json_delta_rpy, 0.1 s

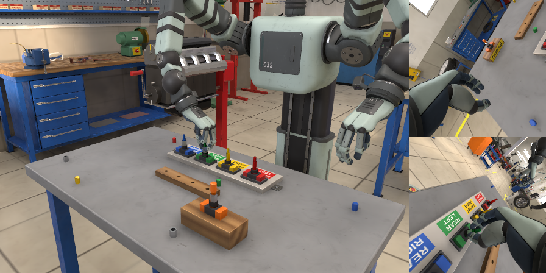R 409 -61 61, -1 0 -100, -9 100 0, 6, tips 13 30 104, 20 48 105, 5 50 105, -8 34 50. L 433 348 153, -1 0 -100, -96 26 1, 22, tips 12 -22 105, 20 -56 105, 5 -56 105, -9 -34 55. Base. Camera 1074 538 411, -70 -63 -34, -67 74 0

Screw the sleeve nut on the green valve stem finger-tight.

{"right": {"position": {"x": -0.3, "y": 0.1, "z": -0.1}, "rotation": {"roll": 0.0, "pitch": 0.1, "yaw": -11.6}, "grip": 0.00, "thumb": {"thumb_x": 0.0, "thumb_y": 0.5, "thumb_z": -1.0}}}
